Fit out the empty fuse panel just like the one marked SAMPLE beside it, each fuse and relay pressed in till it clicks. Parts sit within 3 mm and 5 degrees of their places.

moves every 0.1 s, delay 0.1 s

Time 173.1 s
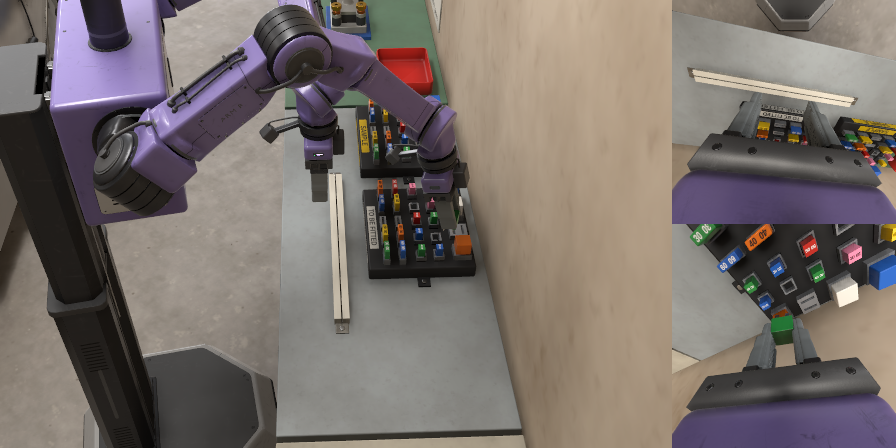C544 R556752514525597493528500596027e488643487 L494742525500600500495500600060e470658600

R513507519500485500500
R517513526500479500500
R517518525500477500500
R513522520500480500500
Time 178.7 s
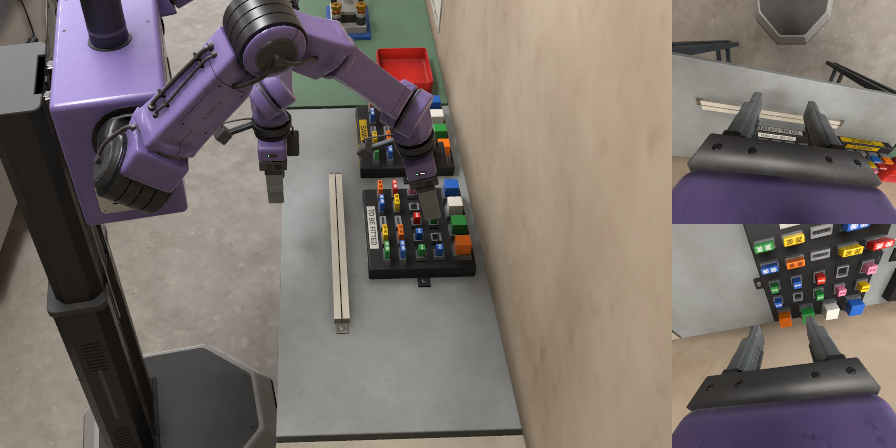C544 R545739511525597502495500600060e481629474 L474742524500600500495500600060e468655601

done
